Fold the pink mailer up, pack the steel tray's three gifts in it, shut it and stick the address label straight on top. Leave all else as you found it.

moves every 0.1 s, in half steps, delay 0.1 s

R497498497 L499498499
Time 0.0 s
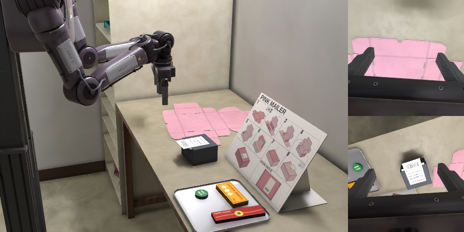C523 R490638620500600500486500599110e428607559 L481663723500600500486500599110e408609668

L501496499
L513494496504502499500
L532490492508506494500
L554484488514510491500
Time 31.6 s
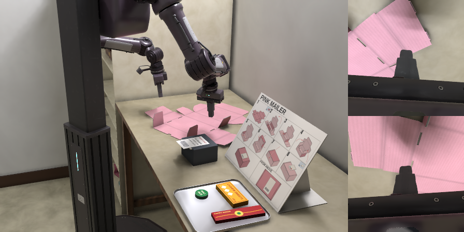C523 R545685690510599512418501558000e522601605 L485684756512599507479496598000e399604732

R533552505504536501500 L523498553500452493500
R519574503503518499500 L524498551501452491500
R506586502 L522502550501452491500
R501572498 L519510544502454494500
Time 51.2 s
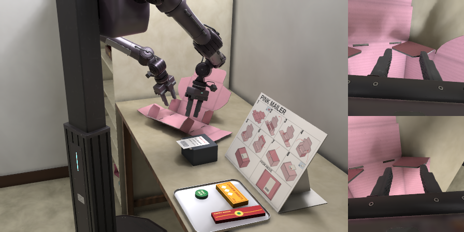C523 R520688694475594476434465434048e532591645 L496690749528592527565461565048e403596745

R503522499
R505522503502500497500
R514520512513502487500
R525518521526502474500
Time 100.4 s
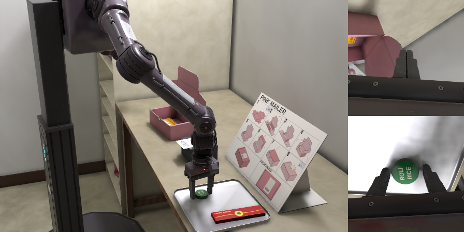C523 R524706562500600500411500454058e472585550 L477661757581559493539456581000e350607741

R498496499500502500460
R500498500500502500460
R499498502500500500460
R498498501
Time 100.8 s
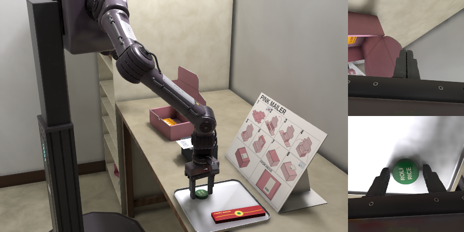C523 R525706562500600500411500455058e472585550 L477661757581559493539456581000e350607741

hold
R498498499500500500460
R498496499500500500490
R498486501500500500490
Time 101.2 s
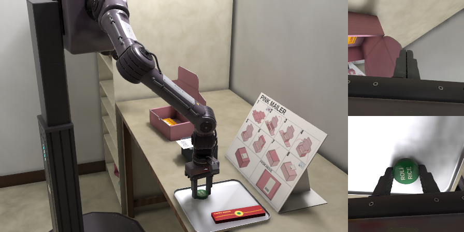C523 R525706562500600500411500455044e472585550 L477661757581559493539456581000e350607741

R498472499500500500490
R498454499
R496442501
R497460503
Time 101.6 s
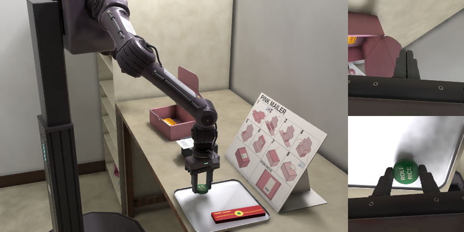C523 R525697562500600500411500455044e473575547 L477661757581559493539456581000e350607741

R498486501
R498498499500500500500
R498498499
hold
hold
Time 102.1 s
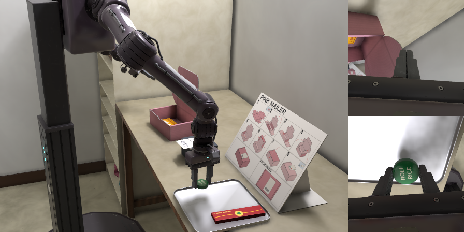C523 R525696562500600500411500455044e474574546 L477661757581559493539456581000e350607741

R496460528
R496428559e528428495
R494430583502500499500e518448497
R493448593505500497500e487504494
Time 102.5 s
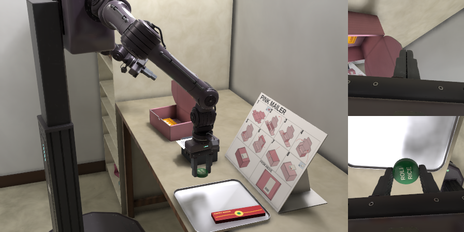C523 R524685573501600501411501455044e477563545 L477661757581559493539456581000e350607741

R491468599507500496500e478540498
R494486604508500494500e488552507
R494496606510500494500e492562514
R497496609510500492500
